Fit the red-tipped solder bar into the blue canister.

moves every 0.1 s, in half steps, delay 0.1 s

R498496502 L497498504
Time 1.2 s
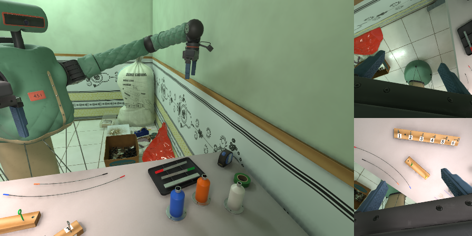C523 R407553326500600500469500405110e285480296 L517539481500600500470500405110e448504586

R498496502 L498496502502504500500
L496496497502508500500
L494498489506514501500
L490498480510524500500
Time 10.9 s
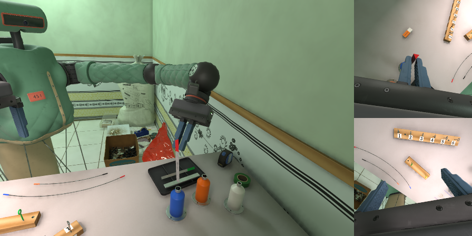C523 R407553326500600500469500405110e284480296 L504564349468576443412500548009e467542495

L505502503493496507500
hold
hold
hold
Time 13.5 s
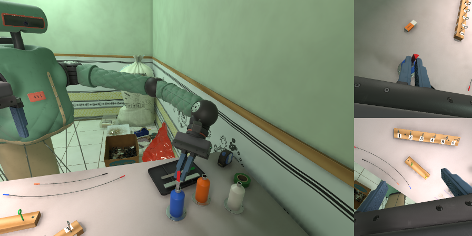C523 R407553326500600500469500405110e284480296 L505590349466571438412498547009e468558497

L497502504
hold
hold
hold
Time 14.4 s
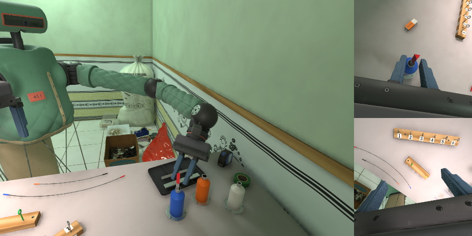C523 R407553325500600500469500405110e284480296 L505591349466571438412499547030e468559497

hold
L500486508500500500530
L505470517
L513448529500500500539
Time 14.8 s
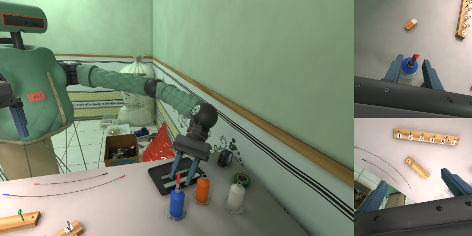C523 R407553325500600500469500405110e284480296 L505589350466571438412499547059e468558498

L518428540e503468505
Re516494499 L521416547500500500529e502462509
L521410547e500462508
L516428540e500474502
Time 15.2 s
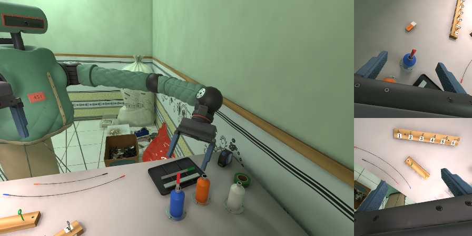C523 R407553326500600500469500405110e284480296 L510574358466571438411499546110e469549504

Re517500497 L515448529e499484494
L505472515e499494484
L501482506e497496483
hold
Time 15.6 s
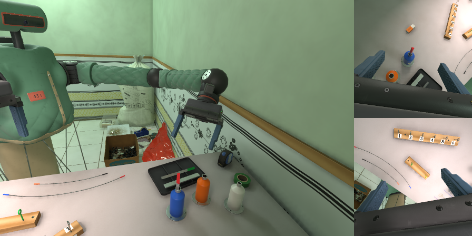C523 R407553325500600500469500405110e285479296 L513565363466571438412499547110e470545507

hold
hold
L497496504
hold
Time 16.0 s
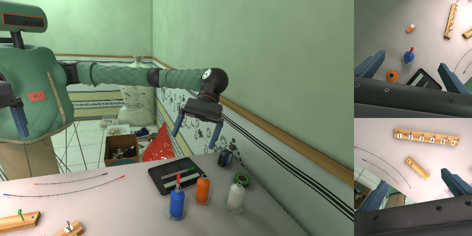C523 R407553326500600500469500405110e284480296 L513565363466571438411498547110e470546507

hold
hold
L499496504
hold
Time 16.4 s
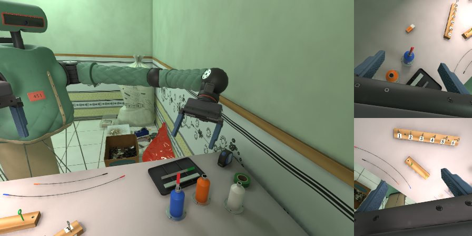C523 R407553326500600500469500405110e284480296 L513565363466571438412498547110e470546507

hold
hold
hold
hold
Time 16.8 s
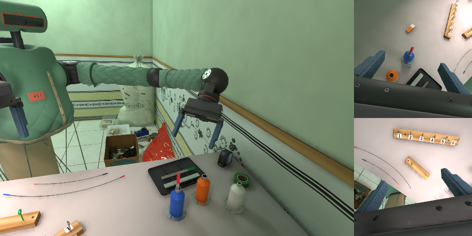C523 R407553326500600500469500405110e284480296 L513565363466571438412498547110e470546507

done
